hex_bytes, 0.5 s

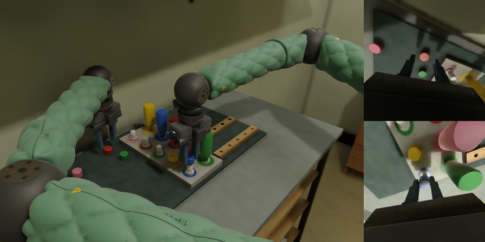R 29 525 678, 0 100 0, 77 0 63, 27. L -235 553 795, 0 100 0, 55 0 83, 46. Base. Camera 610, 1 51 86, 100 -1 0

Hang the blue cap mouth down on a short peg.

802819906800800800C877F87F794F800800800955800800800
